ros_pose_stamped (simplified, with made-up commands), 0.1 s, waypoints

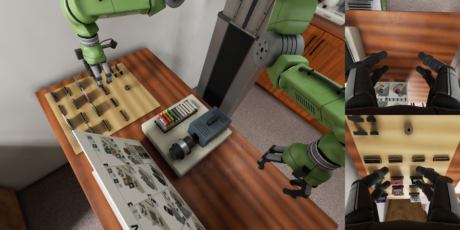R 489 -216 117, 8 1 -100, -1 100 1, 58, tips 19 -37 146, 18 37 146, -18 38 146, -18 -37 147. L 259 444 151, 0 0 -100, 0 100 0, 67, tips 18 41 146, 18 -41 146, -18 -41 146, -18 41 146. Base. Camera 600 329 623, -39 -39 -83, -78 62 8
right_pose: {position: {x: 0.4891, y: -0.2159, z: 0.1170}, orientation: {x: -0.006, y: 0.999, z: 0.005, w: 0.041}}
right_gripper: {position: 0.0581}
right_thumb: {thumb_x: 0.0186, thumb_y: -0.0372, thumb_z: 0.1464}
right_index: {index_x: 0.0184, index_y: 0.0369, index_z: 0.1462}
right_middle: {middle_x: -0.0184, middle_y: 0.0378, middle_z: 0.1465}
right_ring: {ring_x: -0.0184, ring_y: -0.0375, ring_z: 0.1468}
left_pose: {position: {x: 0.2587, y: 0.4437, z: 0.1506}, orientation: {x: 0.000, y: -1.000, z: 0.002, w: 0.001}}
left_gripper: {position: 0.0667}
left_thumb: {thumb_x: 0.0185, thumb_y: 0.0414, thumb_z: 0.1463}
left_index: {index_x: 0.0184, index_y: -0.0413, index_z: 0.1465}
left_middle: {middle_x: -0.0184, middle_y: -0.0412, middle_z: 0.1464}
left_ring: {ring_x: -0.0184, ring_y: 0.0412, ring_z: 0.1463}
base: {forward: 0.0000, left: 0.0000, turn_left: 0.000}

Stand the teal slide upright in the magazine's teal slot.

right_pose: {position: {x: 0.5325, y: -0.2972, z: 0.1037}, orientation: {x: -0.007, y: 1.000, z: 0.001, w: 0.013}}
right_index: {index_x: 0.0184, index_y: 0.0376, index_z: 0.1463}
right_middle: {middle_x: -0.0184, middle_y: 0.0377, middle_z: 0.1465}
right_ring: {ring_x: -0.0184, ring_y: -0.0374, ring_z: 0.1468}
left_pose: {position: {x: 0.2587, y: 0.4439, z: 0.1505}, orientation: {x: 0.000, y: -1.000, z: 0.001, w: 0.003}}
left_gripper: {position: 0.0670}
left_thumb: {thumb_x: 0.0184, thumb_y: 0.0417, thumb_z: 0.1464}
left_index: {index_x: 0.0184, index_y: -0.0418, index_z: 0.1465}
left_middle: {middle_x: -0.0184, middle_y: -0.0417, middle_z: 0.1465}
left_ring: {ring_x: -0.0184, ring_y: 0.0416, ring_z: 0.1463}
base: {forward: -0.0003, left: 0.0003, turn_left: 0.000}
